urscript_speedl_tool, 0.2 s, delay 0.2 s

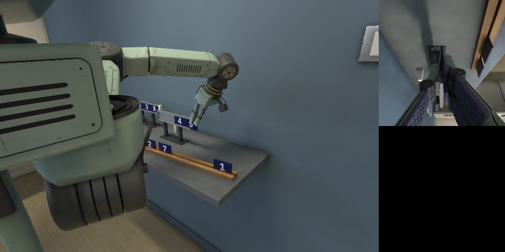R 15 267 777, -40 84 36, -68 0 -74, 3. Base. Camera 403, -1 35 93, 100 4 0

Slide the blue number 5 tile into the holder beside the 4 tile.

speedl(in_tool([-0.002, 0.000, 0.002, 0.00, 0.00, 0.00]), a=5)
rq_move(217)
set_base([0.000, 0.000, 0.00])
